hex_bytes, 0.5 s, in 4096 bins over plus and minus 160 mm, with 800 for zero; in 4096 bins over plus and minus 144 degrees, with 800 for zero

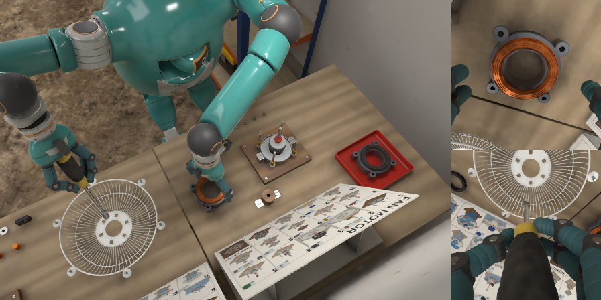R -339 669 282, 16 94 -31, 50 19 85, 15, tips 0 -17 145, 12 15 146, -12 16 146. L -63 843 347, -1 100 -1, 72 0 -69, 112, tips 0 65 145, 12 -64 146, -12 -64 147. Base. Camera 930, -2 88 47, 100 3 0

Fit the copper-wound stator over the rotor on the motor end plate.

800800800800800800FF08008008008008008008008008008147DBA6D8008008041A5800800800800800800800800800800800800
